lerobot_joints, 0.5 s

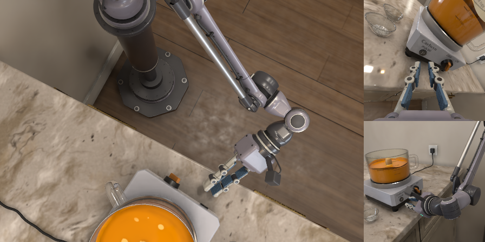R joints -32 45 137 -69 99 55, 523 74 53, 36 -86 -36, -64 -51 58, 19. Camera 450 19 848, -12 4 -99, 30 95 0
{"j1.pos": -32.5, "j2.pos": 44.8, "j3.pos": 136.8, "j4.pos": -68.8, "j5.pos": 98.9, "j6.pos": 55.3, "grip.pos": 18}

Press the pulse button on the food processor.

{"j1.pos": -30.9, "j2.pos": 45.4, "j3.pos": 135.9, "j4.pos": -68.5, "j5.pos": 96.8, "j6.pos": 54.9, "grip.pos": 18}
